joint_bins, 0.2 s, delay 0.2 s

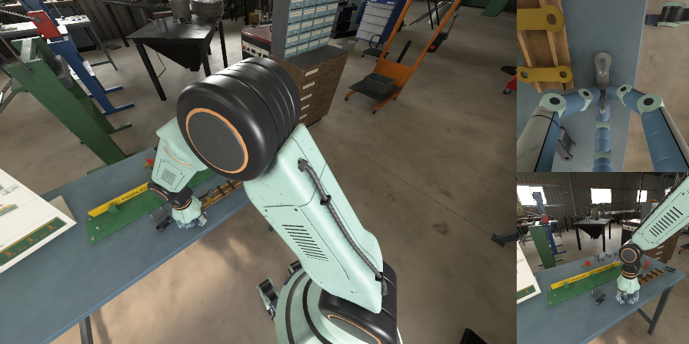R joints -34 27 109 -8 36 -120, 371 262 22, 0 1 -100, -94 35 0, 10, tips 0 -13 147, 11 6 147, -12 6 147. Torso joints 261. Base. Head -28 52. Camera 40 175 643, 54 -29 -79, -47 -88 0

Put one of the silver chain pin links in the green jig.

128 126 128 128 129 128 0 128 127 129 131 129 130 126 129 129 128 128 128 128 128 128
